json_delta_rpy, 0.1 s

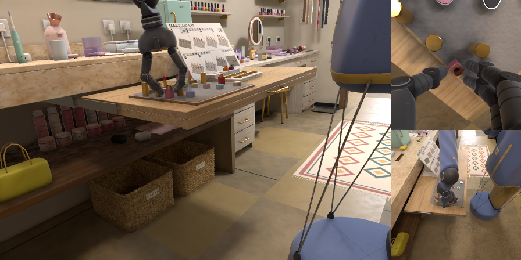R 621 273 860, -8 -13 -99, -85 -51 14, 28, tips 0 -26 177, 15 25 178, -15 24 178. Base. Camera 164 985 987, 44 -84 -31, -89 -44 -7

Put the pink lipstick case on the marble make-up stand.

{"arm": {"grip": 0.14, "thumb": {"thumb_x": 0.0, "thumb_y": 4.8, "thumb_z": 0.0}, "index": {"index_x": 0.0, "index_y": -4.9, "index_z": -0.1}, "middle": {"middle_x": 0.0, "middle_y": -5.3, "middle_z": 0.0}}}
